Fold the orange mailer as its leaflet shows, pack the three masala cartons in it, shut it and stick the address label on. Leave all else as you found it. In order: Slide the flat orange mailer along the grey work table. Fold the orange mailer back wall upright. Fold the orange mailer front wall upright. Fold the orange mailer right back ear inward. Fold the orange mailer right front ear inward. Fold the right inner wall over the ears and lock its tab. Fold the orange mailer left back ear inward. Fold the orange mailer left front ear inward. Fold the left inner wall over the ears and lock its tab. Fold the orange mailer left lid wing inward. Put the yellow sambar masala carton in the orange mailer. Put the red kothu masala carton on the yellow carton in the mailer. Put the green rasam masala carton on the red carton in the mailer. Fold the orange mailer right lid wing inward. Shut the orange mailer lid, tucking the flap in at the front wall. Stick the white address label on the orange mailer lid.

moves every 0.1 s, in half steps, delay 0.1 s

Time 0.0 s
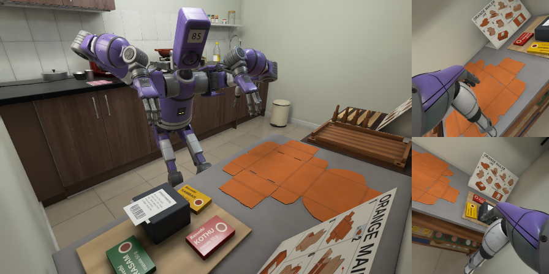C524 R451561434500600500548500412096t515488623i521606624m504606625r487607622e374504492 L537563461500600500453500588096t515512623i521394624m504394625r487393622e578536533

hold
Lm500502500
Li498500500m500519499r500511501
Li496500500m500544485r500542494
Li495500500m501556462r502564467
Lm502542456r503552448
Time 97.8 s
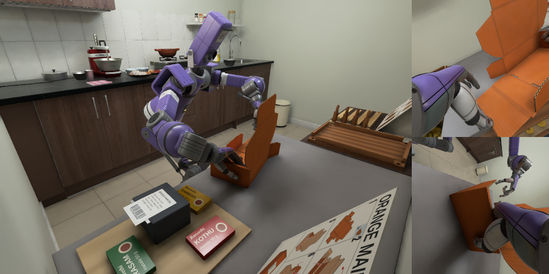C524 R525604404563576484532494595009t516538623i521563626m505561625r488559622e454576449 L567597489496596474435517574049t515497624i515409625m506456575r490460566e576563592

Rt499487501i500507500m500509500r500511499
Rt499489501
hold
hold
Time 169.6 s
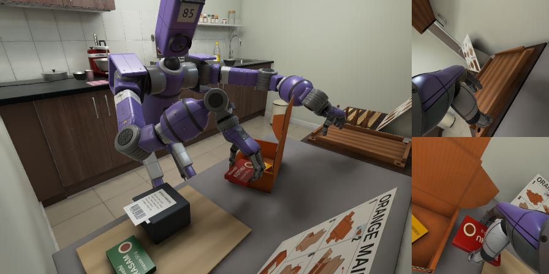C524 R530586392497600501580503440065t516507624i521587625m504588625r487589621e447571402 L637587464523593529410531471063t515492624i521414626m504414625r488414622e571542511

R543494601500486500500
R545500599500486500500e547488519
R545504596500486500500e540468506
R545510596501486499500e542470509
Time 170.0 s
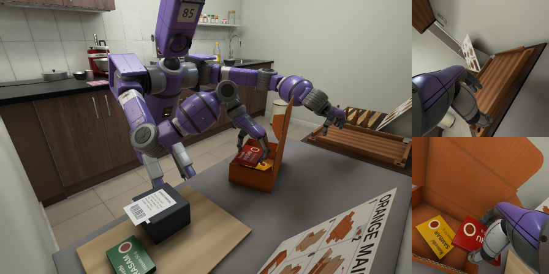C524 R538585411497600501585503448065t516507624i521587625m504588625r487589621e455571406 L637587464523593529410531471063t515492624i521414626m504414625r488414622e571542511

R543512589501486499500e544488522
R526508555e528498520
R510502521
hold
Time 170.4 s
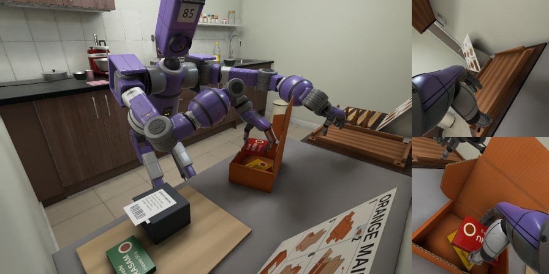C524 R547587429497600501589503455065t516507624i521587625m504588625r487589621e463567409 L637587464523593529410531471063t515492624i521414626m504414625r488414622e571541511

hold
hold
Rt499519498i499490500m501495500r501496500
R501512499
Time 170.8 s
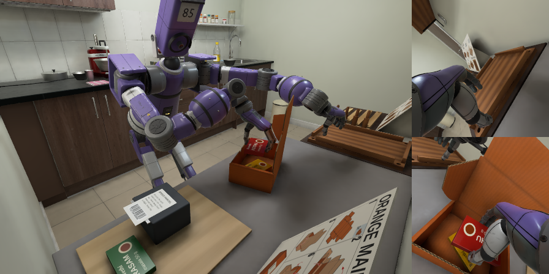C524 R547587429498600501589503455065t516508624i521587625m504588625r487589621e463567409 L637587464523593529410531471063t515492624i521414626m504414625r488414622e571542511

R503536497
R503552497
R504556499
R504552499
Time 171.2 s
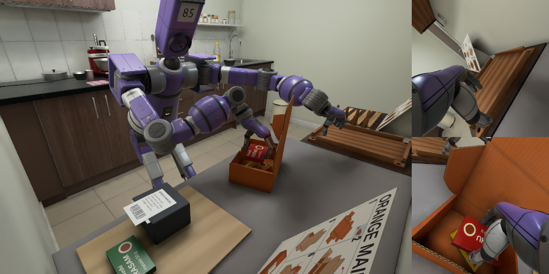C524 R547596428497600501589503455065t516508624i520587625m504588625r488589621e461572410 L637587464523593529410531471063t515492624i521414626m504414625r488414622e571542511

R503548500
R501538499
R501526499
R501516499t499510500i500495500m500497500r500498500
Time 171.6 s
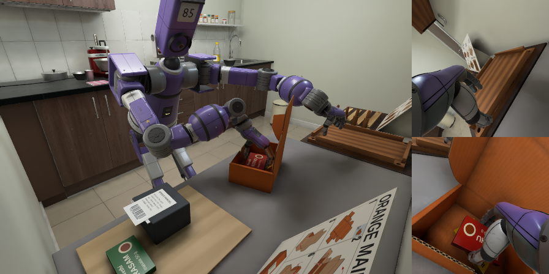C524 R548605428497600501589503455065t516508624i520587625m504588625r488589621e459576412 L637587464523593529410531471063t515492624i521414626m504414625r488414622e571542511

Rt500501500i500500501m500499500r500500501
R500502500t500499500i500501500m500501500r500501500
Rt500499500i500502500m500502500r500502500
Rt500499500i500502500m500503500r500502499
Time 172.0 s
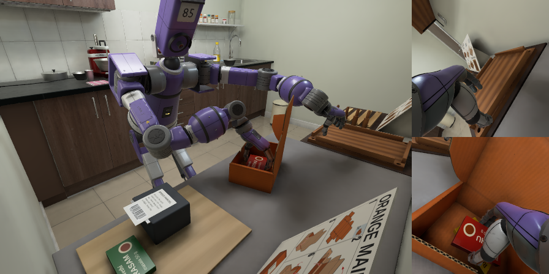C524 R548606428498600501589503455068t516505624i521588626m504590625r488590622e459576412 L637587464523593529410531471063t515492624i521414626m504414625r488414622e571542511

Rt500498500i500503500m500503500r500503500
Rt500492500i500506500m500506500r500506500
Rt500493500m500504500r500504500
Rr500502500
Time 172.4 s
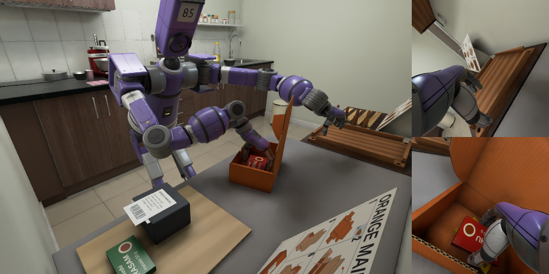C524 R548606428498600501589503455081t515499624i521594626m504595625r487596622e459576412 L637587464523593529410531471063t515492624i521414626m504414625r488414622e571542511

hold
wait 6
R499462501
R494424503e516462485
R491414506
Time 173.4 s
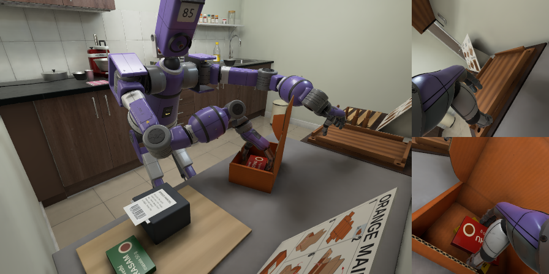C524 R548603428497600501589503455083t515498624i521595626m504596625r487596622e459575412 L637587464523593529410531471063t515492624i521414626m504414625r488414622e571542511

R483428500501500501500t500497500i500503500m500503500r500503500
R462446473501504501500t500492499i500509499m500509500r500507500
R438458440501506501500t500487497i500513497m500514498r500512498e445466450
R430462423501508501500t500485495i500515494m500516495r500515495e430460443
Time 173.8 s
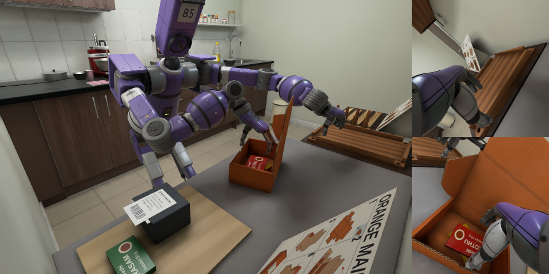C524 R544587426498600501589503454090t515494624i521599626m504599625r487599622e460568407 L637587464523593529410531471063t515492624i521414626m504414625r488414622e571542512

R433458423503508503500t500485492i500517490m500513493r500516493e437468456
R438454423503506506500t500488493i500511493m500511493r500513493e444474466
R441454420501506507500t497493495i500507495e452470471
R440454416501506507500t500497498e448468473
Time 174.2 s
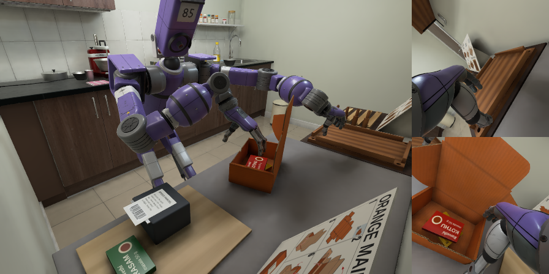C524 R527577408495600503586506449096t515475616i521619616m504618618r487619614e443560396 L637587464523593529410531471063t515492624i521414626m504414625r488414622e571542512

R441458418503506506500t500499499
R440464413503506506500
R437474413501508507500
R434484410500508506500
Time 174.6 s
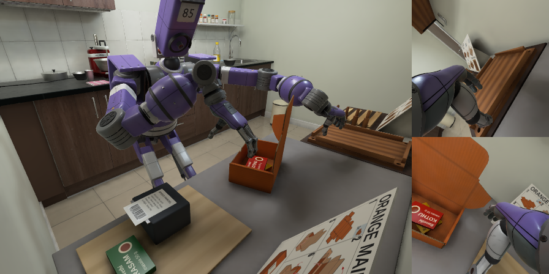C524 R514569389491599505583510445096t515474615i521620615m504620617r487621613e431554391 L637587464523593529410531471063t515492624i521414626m504414625r488414622e571542512

R434494416500508503500
R428504413500508503500
R427514417499508501500
R427524420499508499500
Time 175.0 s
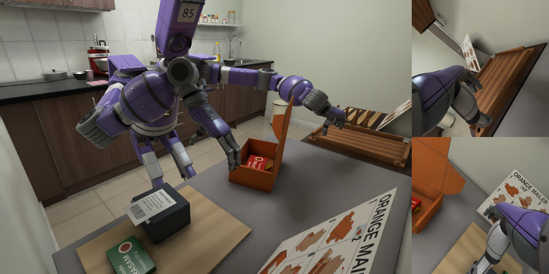C524 R499568371489599506580512441096t515474615i521620615m504620617r487621613e418554390 L637587464523593529410531471063t515492624i521414626m504414625r488414622e571542512

R428530425499508499500e432502505
R427534426499510499500e439508509
R426540427497510497500e441516514
R427544432497510497500
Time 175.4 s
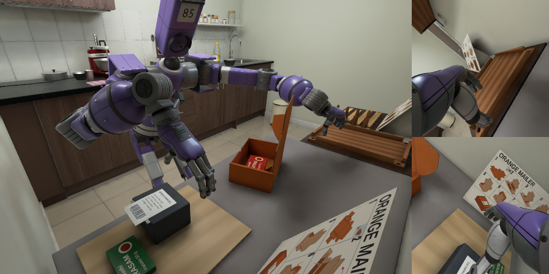C524 R484575354491599506576510435096t515474615i521620615m504620617r487621613e405556392 L637587464523593529410531471063t515492624i521414626m504414625r488414622e571542511

R426548433497510497500
R424552434496510496500
R426552436496510493500
R426554436496510493500
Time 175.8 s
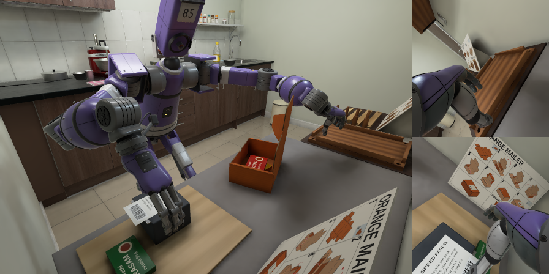C524 R468585340495600504571507430096t515474615i521620615m504620617r487621613e393558396 L637587464523593529410531471063t515492624i521414626m504414625r488414622e571542511

R433552443496508496500
R455534466
R483512489499502499500
hold
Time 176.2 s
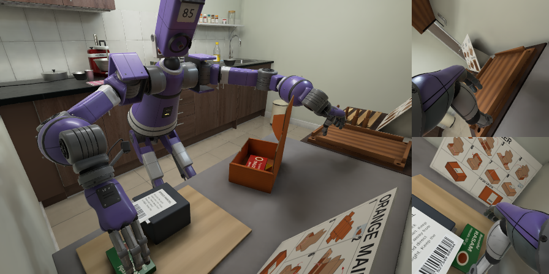C524 R456594330498600503568503427096t515474615i521620615m504620617r487621613e389559398 L637587464523593529410531471063t515492624i521414626m504414625r488414622e571542511

hold
R503538506500502500500
R504574510
R504572510499502501500
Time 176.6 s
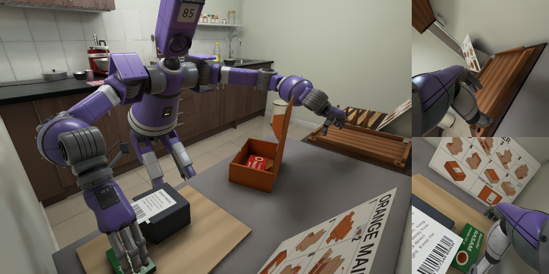C524 R456599331498600503567503426096t515474615i521620615m504620616r487621613e388562399 L637587464523593529410531471063t515492624i521414626m504414625r488414622e571542511

R503548506
R501528501
R500518500
hold
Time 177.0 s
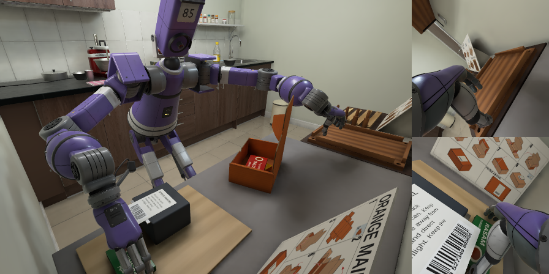C524 R457608332498600502567503425096t515474615i521620615m504620616r487621613e388564400 L637587464523593529410531471063t515492624i521414626m504414625r488414622e571542511

hold
Rt500502502i500497502m500498502r500497502
Rt500508505i500491506m500492506r500492506
Rt500512507i500488508m500488508r500488508
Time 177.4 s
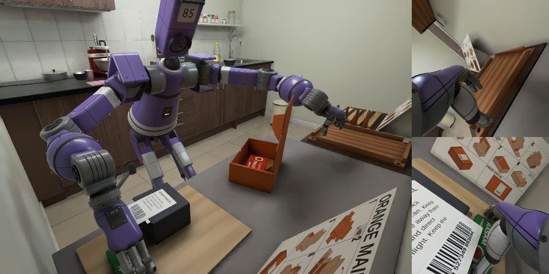C524 R457609332498600502567503425096t515474615i521620615m504620617r487620613e388565400 L637587464523593529410531471063t515492624i521414626m504414625r488414622e571542511

Ri500488507m500487506r500488507
Ri500493504m500494503r500493503
Rt500501501i500498501m500495502r500494501
Rt500506502i500496501m500501500r500495500
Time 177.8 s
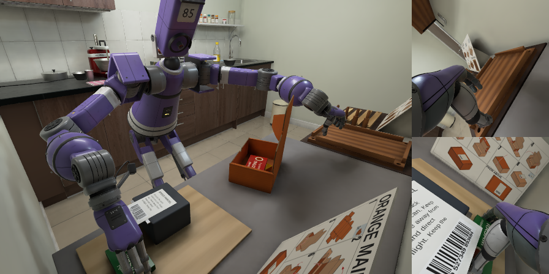C524 R457609332498600502567503425096t515484621i521609623m504607624r487608621e388565400 L637587464523593529410531471063t515492624i521414626m504414625r488414622e571542511

R500502500t500514504i500493502m500498500r500498501
Rt500521505i500490503m500497500r500497501
Rt500521505m500496500r500496501
Ri500490503r500496501
hold
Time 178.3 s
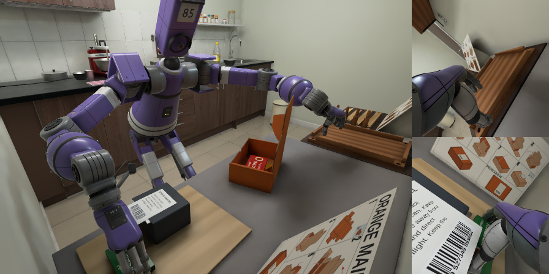C524 R457609332498600502567503425096t515485622i521607624m504606625r487606621e388565400 L637587464523593529410531471063t515492624i521414626m504414625r488414622e571542511

hold
Ri500491503
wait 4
R500488500
R500472500
R499444499t499518504m500496501r501496501e496476493
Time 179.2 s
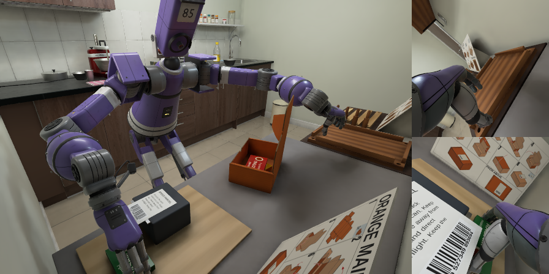C524 R457607332498600502567503425096t515486622i521607624m504606624r487606621e388564400 L637587464523593529410531471063t515492624i521414626m504414625r488414622e571542511

R503426503e499470490
R521414516500488497500
R539414531499474496500
R551414540499468496500
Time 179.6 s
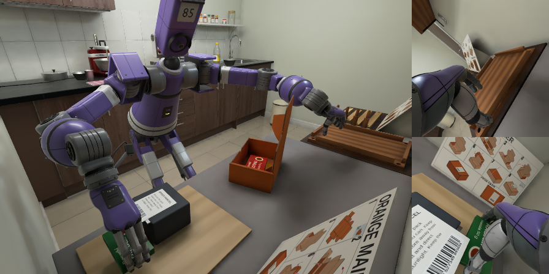C524 R460592334499600501571502430096t515486622i521607624m504606625r488606621e389558398 L637587464523593529410531471063t515492624i521414626m504414625r488414622e571542511

R555414544499466496500
R558420544499464496500
R560422547499462496500
R560432550497462497500
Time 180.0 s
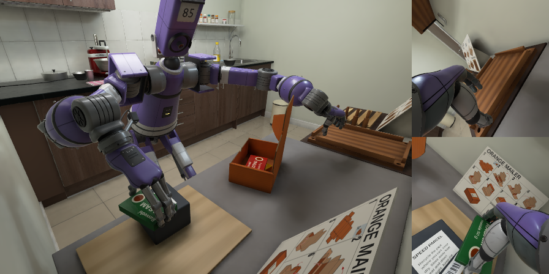C524 R470576342501600500585499447096t515486622i521607624m504606625r488606621e394556395 L637587464523593529410531471063t515492624i521414626m504414625r488414622e571542511

R562440551499462499500
R562454551499464499500
R565462554499462499500
R563474556500462500500
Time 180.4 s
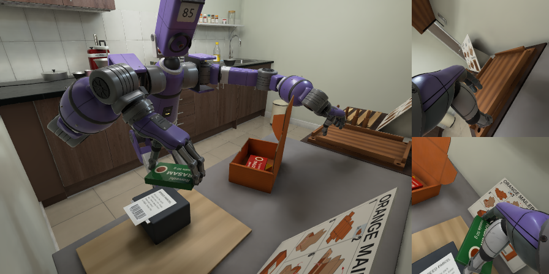C524 R485562355503600498597496477096t515486622i521607624m504606625r488606621e408553391 L637587464523593529410531471063t515492624i521414626m504414625r488414622e571542511

R563486558500464500500e551492492
R563502561500464500500e548498495
R563512561499462501500
R565524563500462503500
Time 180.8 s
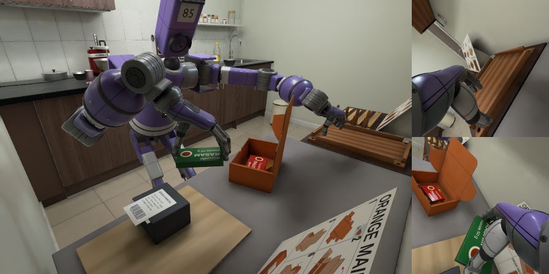C524 R499560368503600499600497505096t515486622i521607624m504606625r488606621e419552390 L637587464523593529410531471063t515492624i521414626m504414625r488414622e571542512

R566536567500462503500
R565544571500464503500
R562548571499464504500
R560550573499464504500
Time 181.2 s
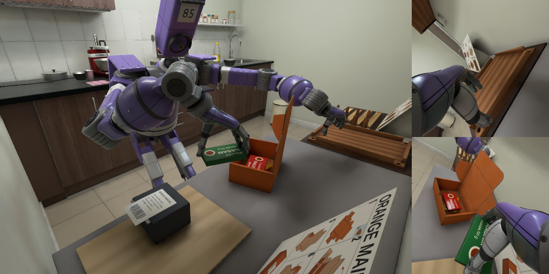C524 R513568382501600499595500532096t515486622i521607624m504606625r488606621e432556392 L637587464523593529410531471063t515492624i521414626m504414625r488414622e571542511

R562552574500464503500t498517504i500491503m501495501r500495501
R559550574500464503500
R557548575500462503500
R556540577499462501500
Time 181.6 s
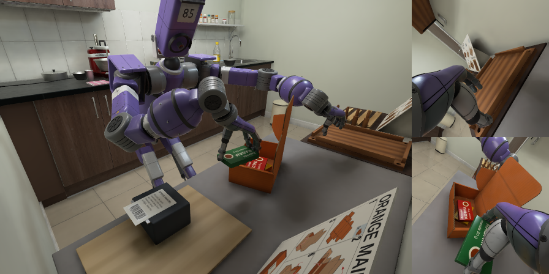C524 R526579399498600498582503557096t514485622i521607624m504606625r488606621e445561397 L637587464523593529410531471063t515492624i521414626m504414625r488414622e571542512

R556532577500464500500
R556526577500462500500t501518504m500497500e565496532
R555518575500462500500
R553510577501462499500
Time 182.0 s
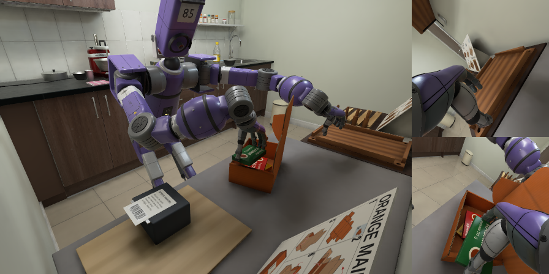C524 R536585413498600498565503576096t514485622i521607624m504605625r488605621e456561402 L637587464523593529410531471063t515492624i521414626m504414625r488414622e571542512

R548502571501466499500
R529500544500480500500t500515504i499494502
Rt500510503i499496501m500499500r500497501
Rt500508502i499498500
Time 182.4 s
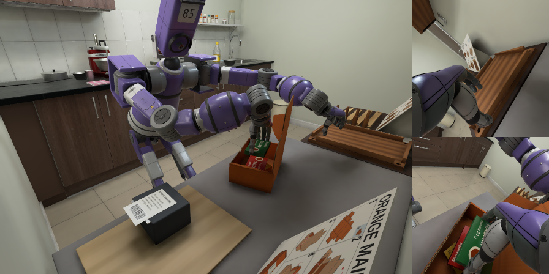C524 R546587427498600498545503589096t515485622i521607624m504606625r487605621e469558410 L637587464523593529410531471063t515492624i521414626m504414625r488414622e571542512

R499498499500500497500t500506502i500499500m500501500r500498501
Rt500512503i500497501m500499500
R500500500500500500500t500519505i500494502m500498501
Rt500521505m500497500
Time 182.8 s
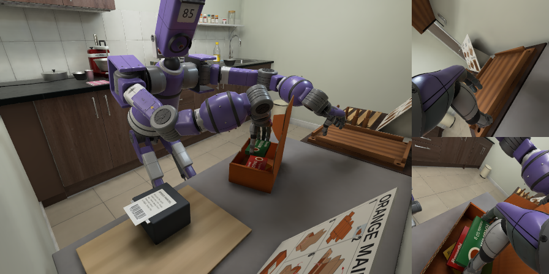C524 R546587427500600498545502589096t515484621i521606624m504606625r487605622e469559410 L637587464523593529410531471063t515492624i521414626m504414625r488414622e571542512

Rt500522506i500492503m500495501
R500506500t499521505
R503536500t499520505
R504568499500498500500i500491503r501497501
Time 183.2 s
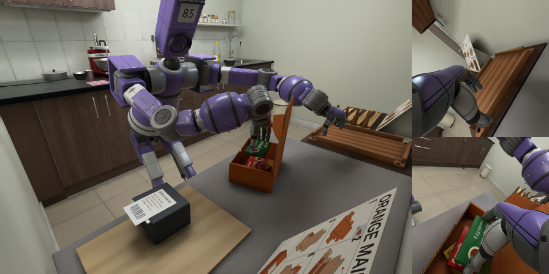C524 R546590427499600498545502589096t515486622i521607624m504606625r487606622e469560410 L637587464523593529410531471063t515492624i521414626m504414625r488414622e571542512

R504566499
R503544500
R501526499
R500518500t499514504i500493502m500496501r500498501
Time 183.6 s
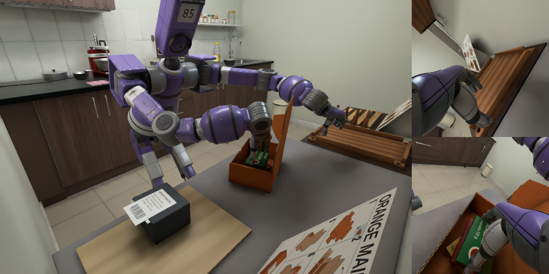C524 R547601427499600498544502590096t515486622i521607624m504606625r488606622e468565412 L637587464523593529410531471063t515492624i521414626m504414625r488414622e571542512

Rt500505502i500498501m500499501r500499500
Rt501500500i500501500m500501500r500501500
R501500499t501500500i500502499m500502499r500502499
Rt500498499i500504498m500503498r500503499
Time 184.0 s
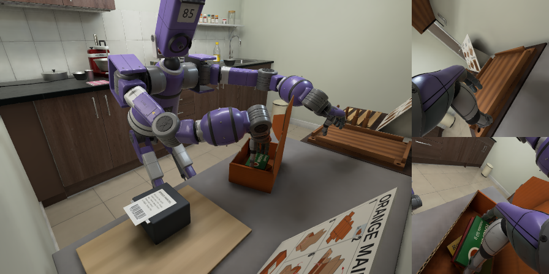C524 R547602427499600498544502590096t515483621i521608623m504607625r488607622e468565412 L637587464523593529410531471063t515492624i521414626m504414625r488414622e571542512

R500500500m500503498r500503498
Rt500496497i500506497m500506497r500506496
Rt500495496i500505496m500507496r500507496
Rt500496497i500504497
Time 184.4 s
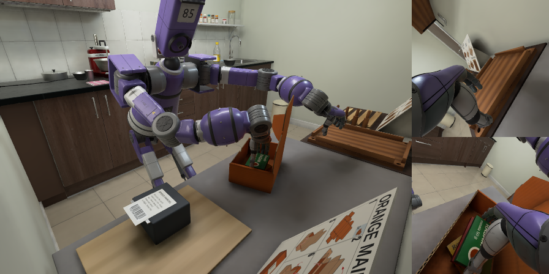C524 R547602427499600498544502590096t515479619i521613620m504613622r487613618e468565412 L637587464523593529410531471063t515492624i521414626m504414625r488414622e571542512

Rt502498499
Rt499500500r500501499
Rt499500500
Rt501501500
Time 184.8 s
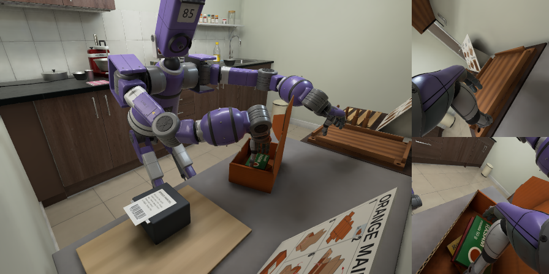C524 R547602427499600498544502590096t515478618i521615619m504616620r487615617e468565412 L637587464523593529410531471063t515492624i521414626m504414625r488414622e571542512

Rt500501500
hold
hold
Ri500499500
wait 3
R499460501
R494426503
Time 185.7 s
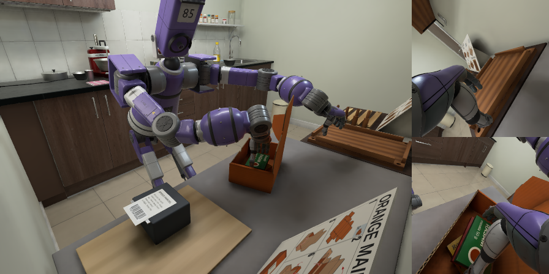C524 R547599427499600498545502590096t515479618i521614619m504616620r487616616e469564412 L637587464523593529410531471063t515492624i521414626m504414625r488414622e571542512

R489430506e499468484
R487460507
R493484504
hold
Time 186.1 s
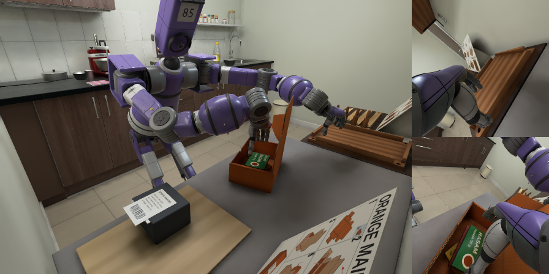C524 R545589428499600498545502590096t515479618i521614619m504616620r487616616e468560410 L637587464523593529410531471063t515492624i521414626m504414625r488414622e571542511

R500498500
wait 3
Lt505498501i500497499
Lt531481499i501482497m500489502r499496500
Lt551457486i502466490m500467499r499484500
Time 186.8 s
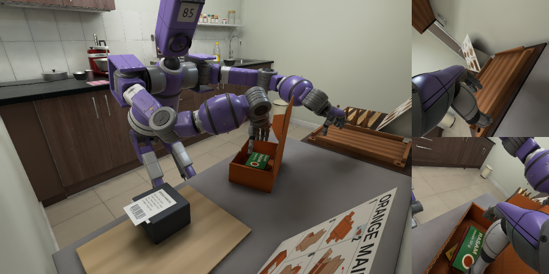C524 R545588428499600498544502590096t515479618i521614619m504616620r487616616e468560410 L637587464523593529410531471063t518491625i521413625m504414625r488414622e571542511

Lt550435468i504456481m500446487r497464493
Lt520427455i504463477m501450481r496451480
Lt492442461i503476481m501470483r496459476
Lt483468479
